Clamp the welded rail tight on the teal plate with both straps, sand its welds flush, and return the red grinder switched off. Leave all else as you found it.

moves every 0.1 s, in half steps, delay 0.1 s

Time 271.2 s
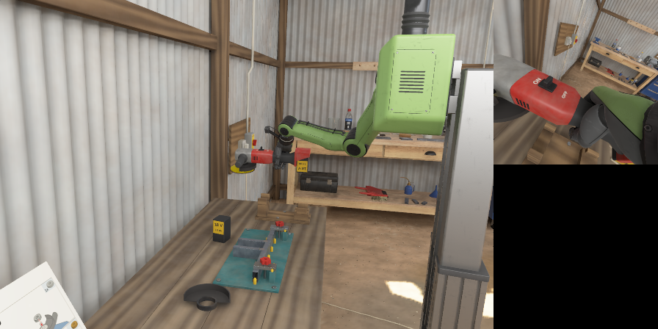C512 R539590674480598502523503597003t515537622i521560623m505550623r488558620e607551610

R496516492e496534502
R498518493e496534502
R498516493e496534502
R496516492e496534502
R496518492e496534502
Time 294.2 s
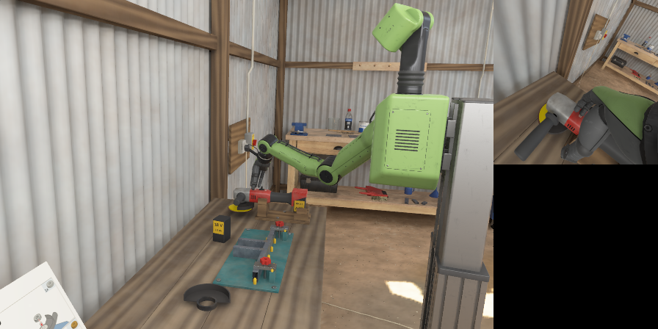C512 R513610668479597489503512599070t515505624i521590625m504589625r487590622e584578609

R505456484500502500500r501500500
R519448472500504500500
R531448464501506498500
R541452454503506500500
R545456449501506498500
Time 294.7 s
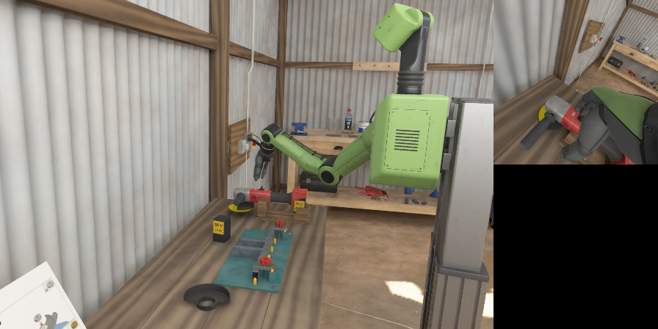C512 R517597661479597491505511599070t515505624i521590625m504589625r488590622e586579610

R540466453501506498500
R531476464
R518490481
R505496494
R498500499498500499500
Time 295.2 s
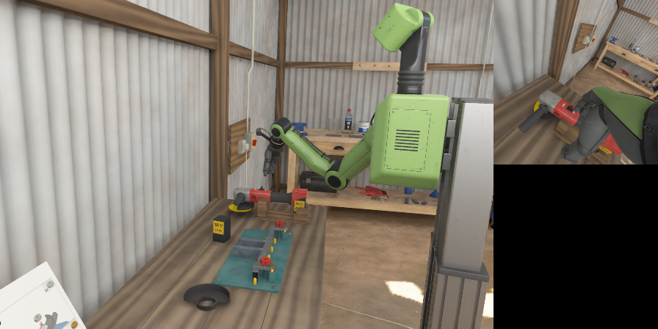C512 R526591652479598493509509599070t515505624i521590625m504589625r488590622e592583609

hold
R500500500
hold
hold
hold
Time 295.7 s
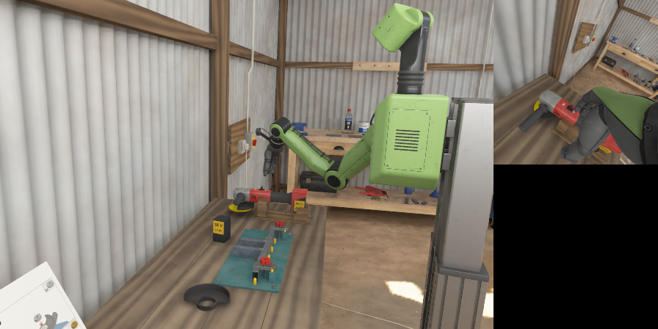C512 R525591652479598493509509599070t515505624i521590625m504589625r488590622e591582609

hold
hold
hold
hold
hold
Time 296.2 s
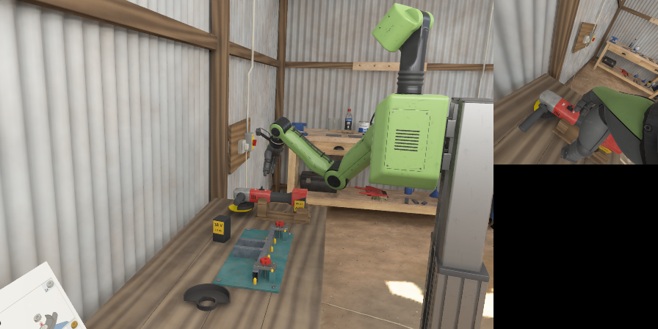C512 R525591652480598493509509599070t515505624i521590625m504589625r488590622e591582609

hold
hold
hold
hold
hold
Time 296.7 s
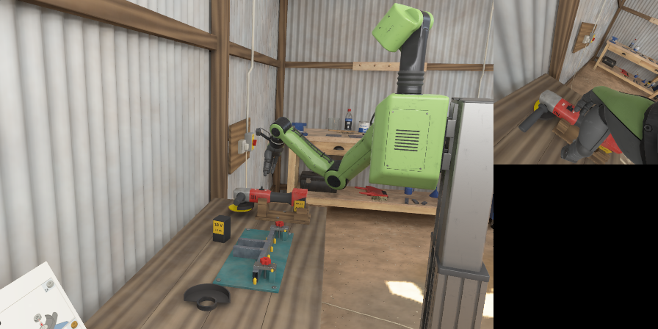C512 R525591652480598493509509599070t515505624i521590625m504589625r488590622e591582609

hold
hold
hold
hold
hold
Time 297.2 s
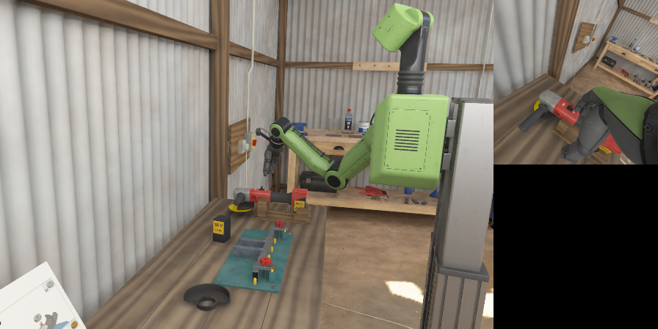C512 R525591652480598493509509599070t515505624i521590625m504589625r488590622e591582609

done
